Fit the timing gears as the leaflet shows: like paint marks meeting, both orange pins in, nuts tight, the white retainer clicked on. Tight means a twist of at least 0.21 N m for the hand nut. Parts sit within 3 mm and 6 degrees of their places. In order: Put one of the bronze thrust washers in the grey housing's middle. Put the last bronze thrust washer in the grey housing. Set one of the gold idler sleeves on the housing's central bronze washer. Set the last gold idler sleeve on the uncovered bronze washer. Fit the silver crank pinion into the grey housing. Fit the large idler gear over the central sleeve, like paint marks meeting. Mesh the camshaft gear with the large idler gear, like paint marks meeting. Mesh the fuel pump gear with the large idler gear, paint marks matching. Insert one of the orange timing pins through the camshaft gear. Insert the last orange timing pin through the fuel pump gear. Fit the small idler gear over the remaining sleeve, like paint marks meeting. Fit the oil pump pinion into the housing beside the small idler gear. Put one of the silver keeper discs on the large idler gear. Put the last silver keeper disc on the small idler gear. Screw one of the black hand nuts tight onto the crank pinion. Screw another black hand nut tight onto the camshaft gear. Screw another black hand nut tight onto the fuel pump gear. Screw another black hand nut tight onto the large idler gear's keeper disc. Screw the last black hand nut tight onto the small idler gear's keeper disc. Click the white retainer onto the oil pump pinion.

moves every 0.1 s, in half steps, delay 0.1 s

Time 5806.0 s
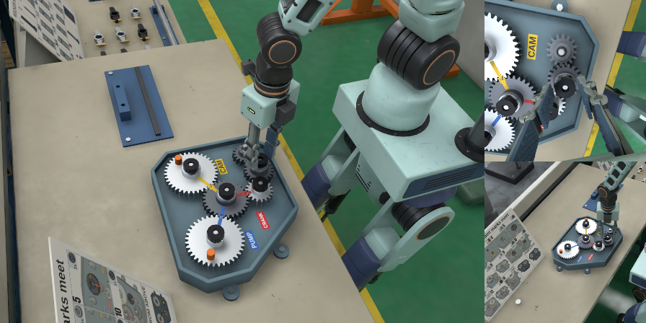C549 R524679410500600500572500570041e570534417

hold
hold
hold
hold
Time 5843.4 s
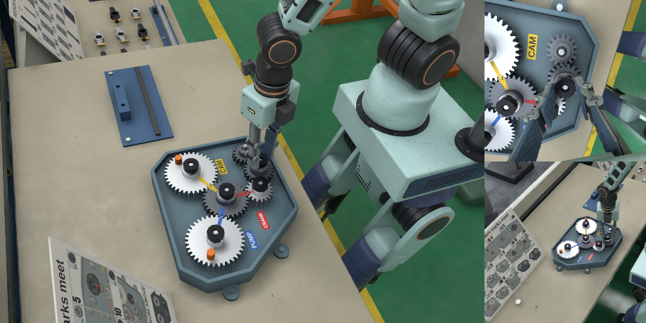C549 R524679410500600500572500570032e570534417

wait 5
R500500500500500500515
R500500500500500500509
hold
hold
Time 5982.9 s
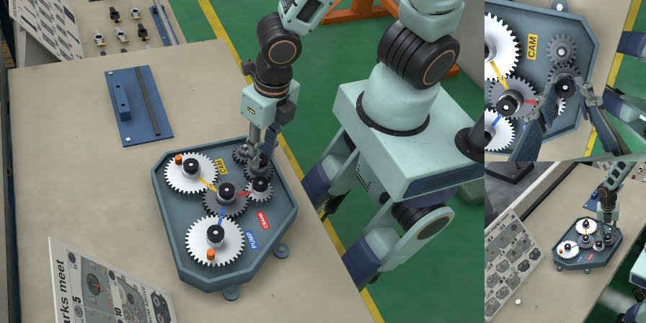C549 R524679410500600500572500570032e570534417

hold
hold
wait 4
R500500500500500500478
hold
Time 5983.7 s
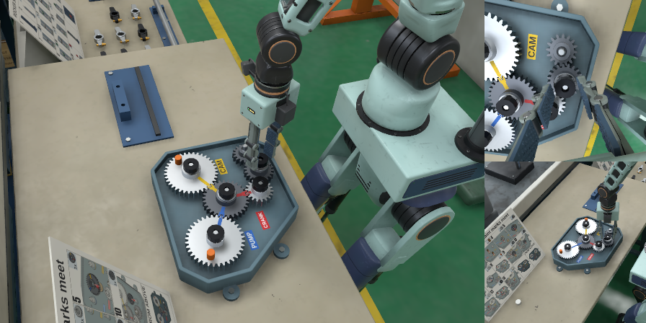C549 R524679410500600500572500570040e570534417

hold
hold
hold
hold
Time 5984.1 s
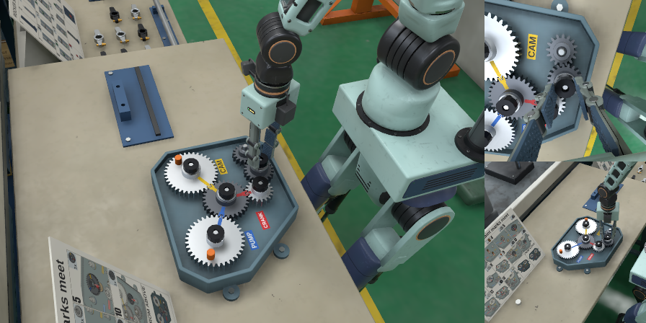C549 R524679410500600500572500570032e570534417

hold
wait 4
R500500500500500500514
R500500500500500500509
hold
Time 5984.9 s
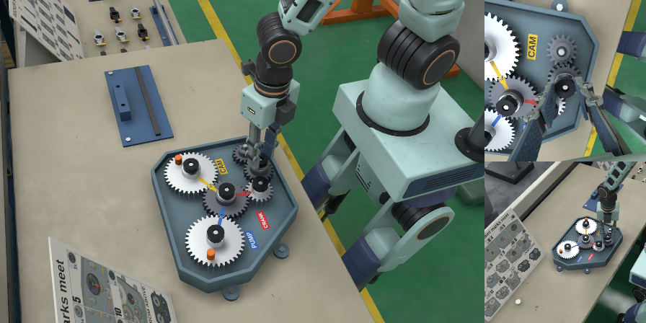C549 R524679410500600500572500570035e570534417

hold
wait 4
R500500500500500500478
hold
hold
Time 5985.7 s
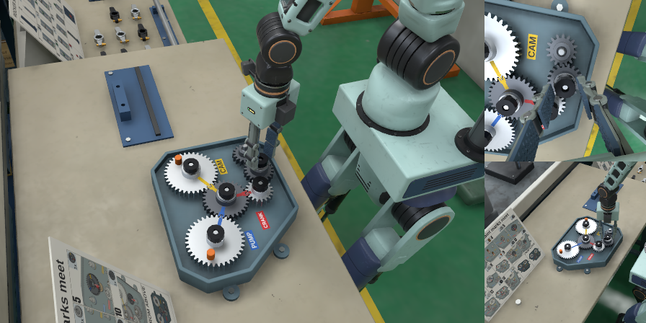C549 R524679410500600500572500570036e570534417

hold
hold
hold
hold
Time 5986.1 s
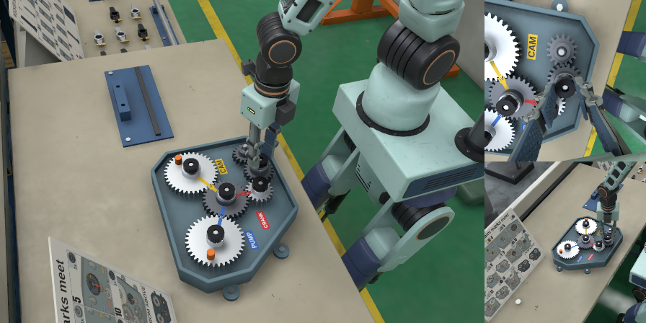C549 R524679410500600500572500570031e570534417

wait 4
R500500500500500500514
R500500500500500500509
hold
hold
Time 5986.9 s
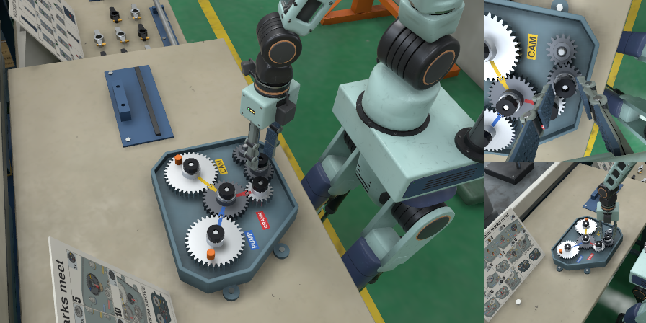C549 R524679410500600500572500570041e570534417

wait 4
R500500500500500500478
hold
hold
hold
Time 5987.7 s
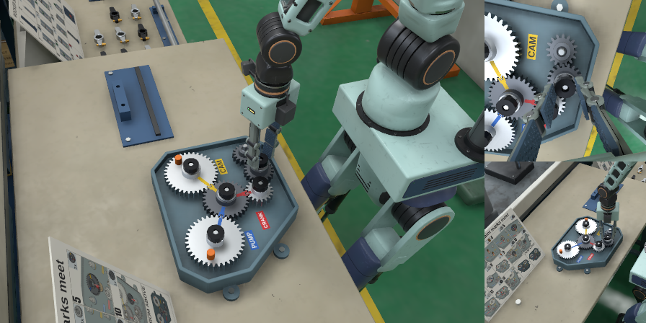C549 R524679410500600500572500570032e570534417

hold
hold
hold
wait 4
R500500500500500500514
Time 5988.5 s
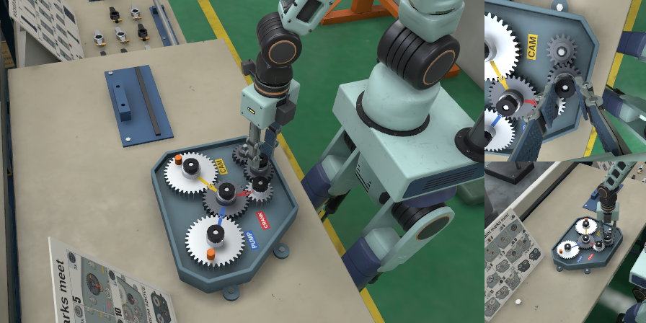C549 R524679410500600500572500570031e570534417

R500500500500500500509
hold
hold
hold
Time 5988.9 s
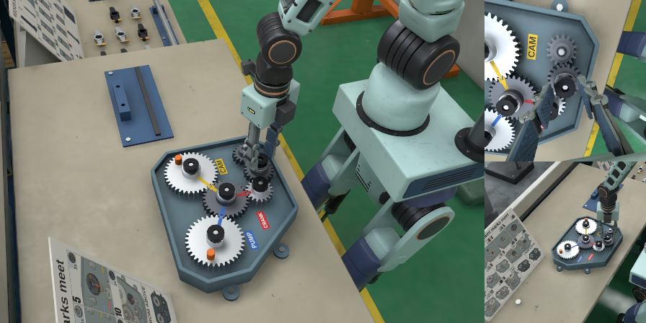C549 R524679410500600500572500570041e570534417

hold
hold
hold
R500500500500500500478
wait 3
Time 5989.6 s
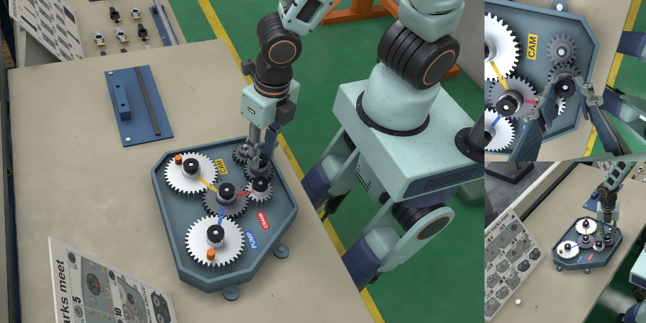C549 R524679410500600500572500570032e570534417

hold
hold
hold
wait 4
R500500500500500500514
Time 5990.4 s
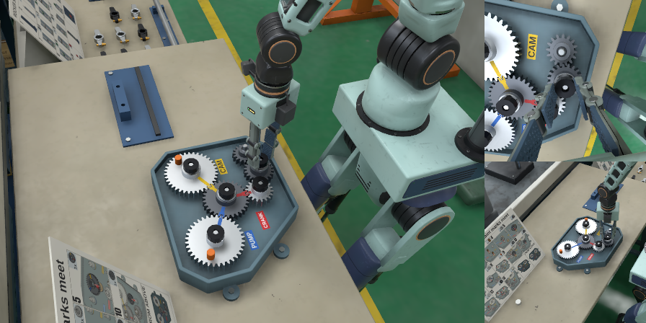C549 R524679410500600500572500570031e570534417

R500500500500500500509
hold
hold
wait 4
R500500500500500500478
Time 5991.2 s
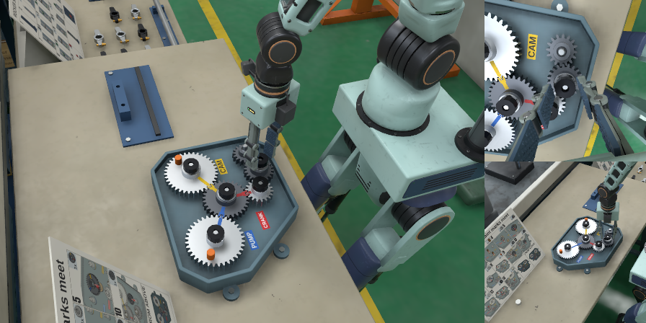C549 R524679410500600500572500570041e570534417

hold
hold
hold
hold
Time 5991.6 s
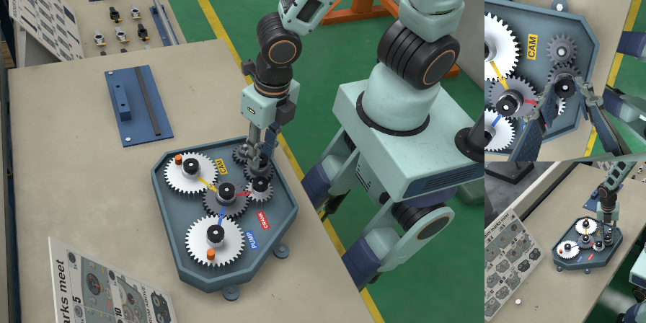C549 R524679410500600500572500570032e570534417

hold
hold
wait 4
R500500500500500500515
R500500500500500500509
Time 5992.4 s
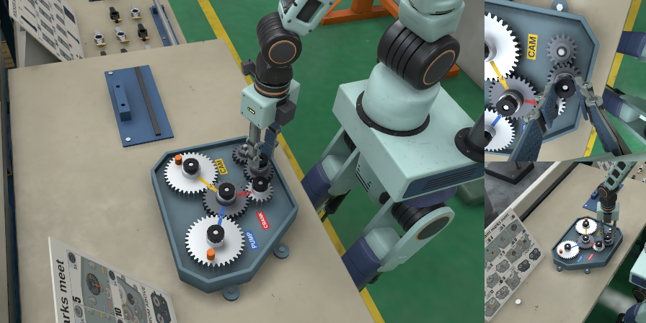C549 R524679410500600500572500570032e570534417

hold
hold
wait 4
R500500500500500500478
hold
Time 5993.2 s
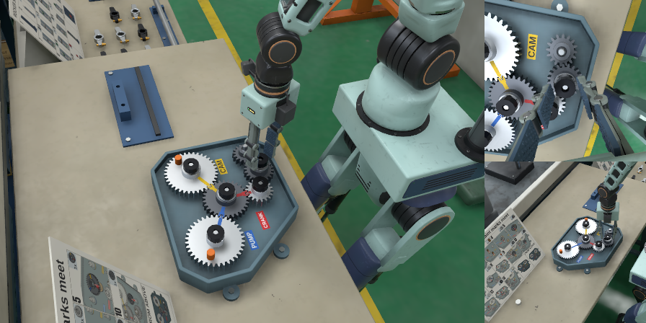C549 R524679410500600500572500570041e570534417

hold
hold
hold
hold
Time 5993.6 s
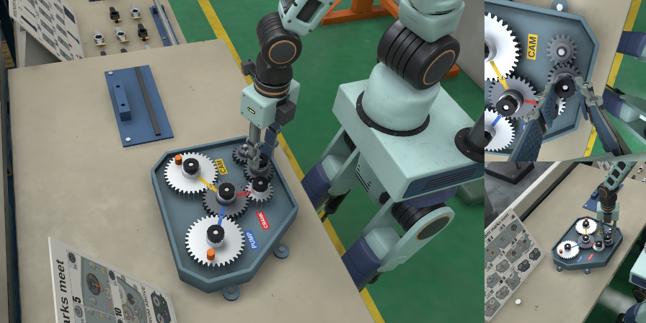C549 R524679410500600500572500570032e570534417

hold
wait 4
R500500500500500500514
R500500500500500500509
hold
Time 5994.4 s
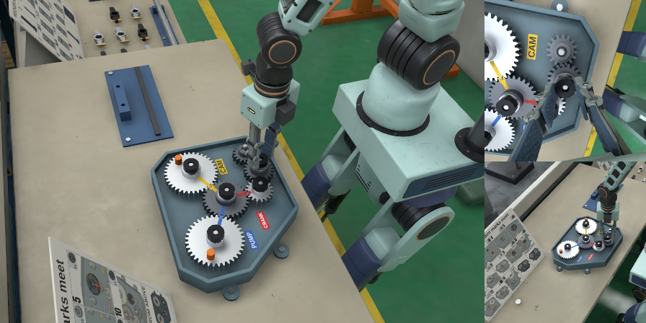C549 R524679410500600500572500570033e570534417

hold
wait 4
R500500500500500500478
hold
hold
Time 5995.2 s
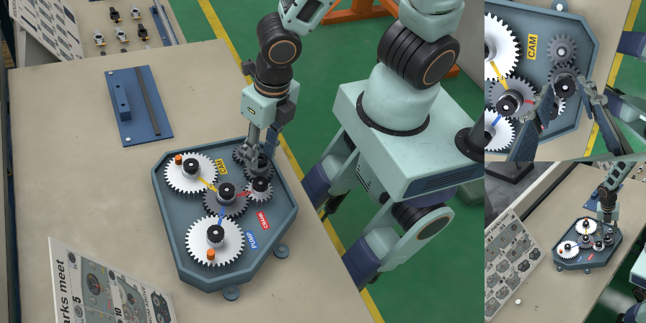C549 R524679410500600500572500570038e570534417

hold
hold
hold
hold
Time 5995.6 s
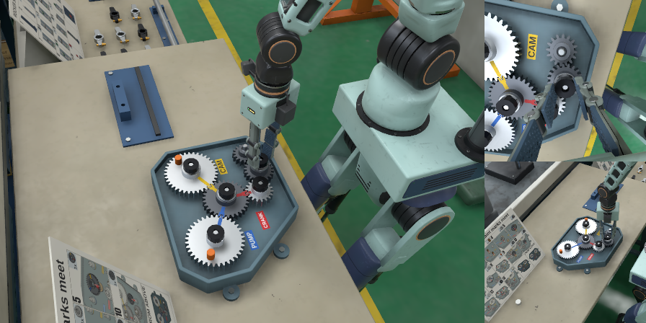C549 R524679410500600500572500570031e570534417

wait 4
R500500500500500500515
R500500500500500500509
hold
hold
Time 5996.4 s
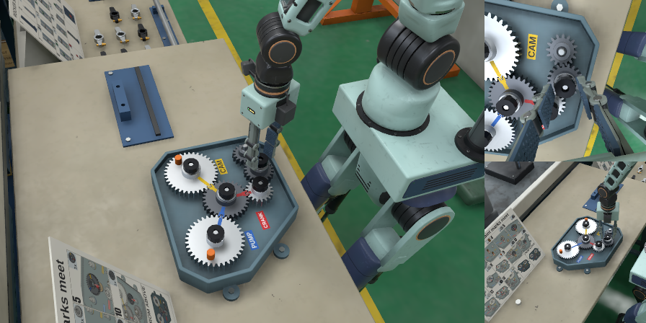C549 R524679410500600500572500570041e570534417

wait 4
R500500500500500500478
hold
hold
hold
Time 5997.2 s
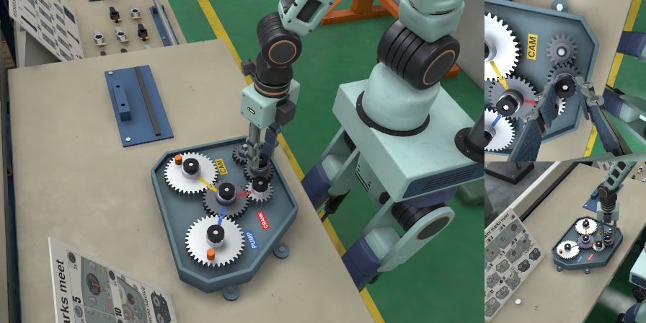C549 R524679410500600500572500570032e570534417

hold
hold
hold
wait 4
R500500500500500500515
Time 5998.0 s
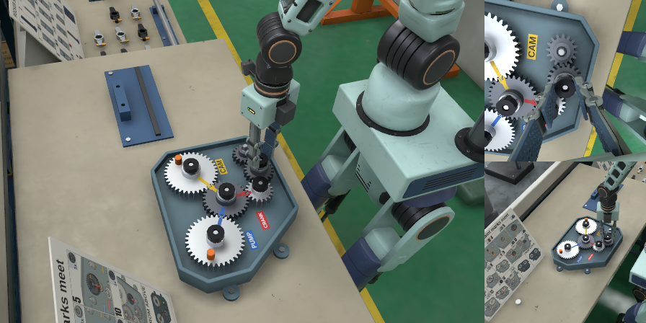C549 R524679410500600500572500570031e570534417

R500500500500500500509
hold
hold
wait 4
R500500500500500500478
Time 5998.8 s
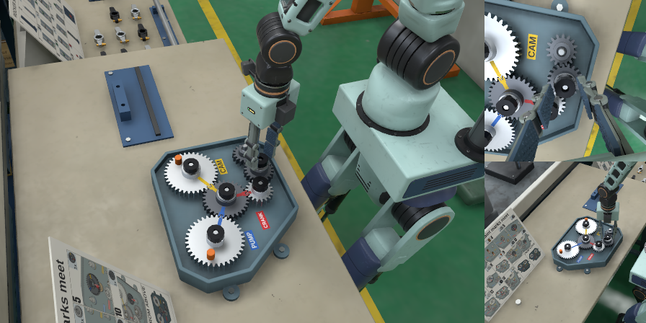C549 R524679410500600500572500570041e570534417

hold
hold
hold
hold
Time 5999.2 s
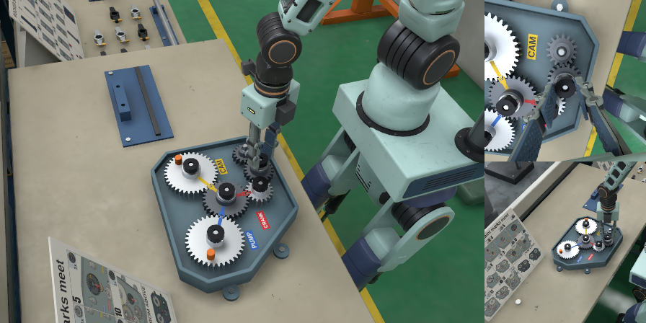C549 R524679410500600500572500570032e570534417

hold
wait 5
R500500500500500500515
R500500500500500500509
hold
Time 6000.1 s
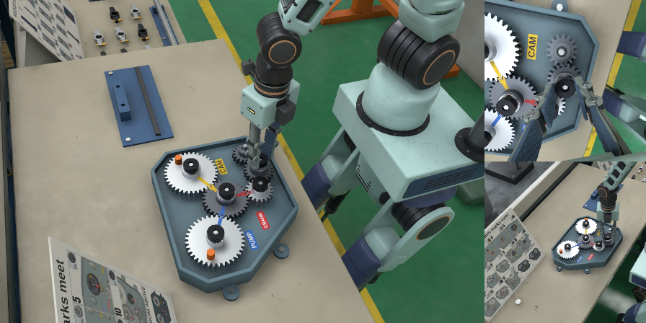C549 R524679410500600500572500570033e570534417

hold
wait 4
R500500500500500500478
hold
hold
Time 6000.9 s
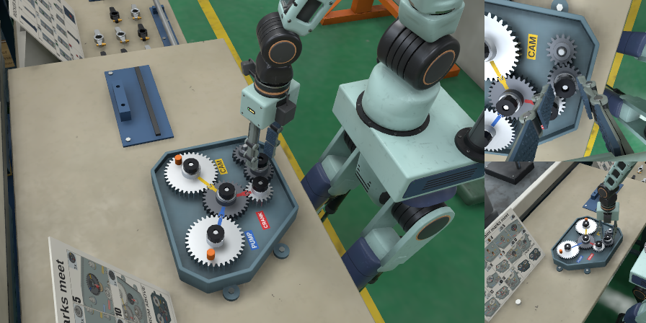C549 R524679410500600500572500570039e570534417

hold
hold
hold
hold
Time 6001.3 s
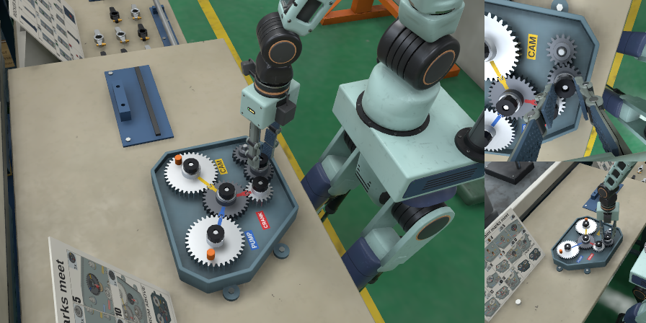C549 R524679410500600500572500570031e570534417

hold
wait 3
R500500500500500500515
R500500500500500500509
hold
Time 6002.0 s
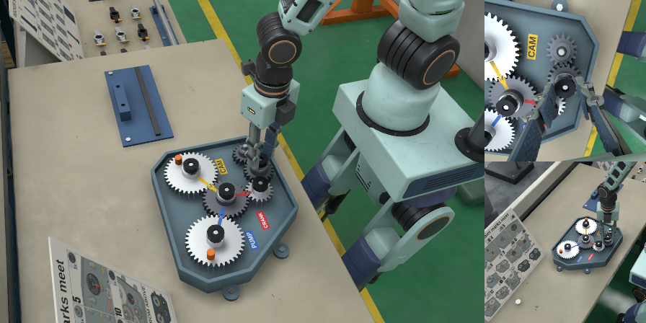C549 R524679410500600500572500570038e570534417

hold
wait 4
R500500500500500500478
hold
hold
